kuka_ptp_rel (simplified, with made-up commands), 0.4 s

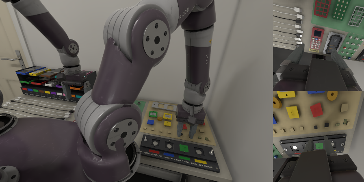R joints 40 25 18 117 1 20 -43, 310 -397 50, 0 1 -100, 4 -100 -1, 38. L joints -20 2 22 120 0 35 20, 331 92 144, 0 0 -100, 0 -100 0, 94. Torso joints 658. Base. Camera -128 -286 438, 88 19 -44, 22 -98 1

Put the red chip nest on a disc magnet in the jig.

R: PTP_REL {A1 -6.37, A2 9.24, A3 -3.66, A4 -13.51, A5 -1.17, A6 7.77, A7 0.63}
L: PTP_REL {A1 -0.03, A2 -0.13, A3 0.02, A4 0.13, A5 -0.01, A6 -0.05, A7 0.03}
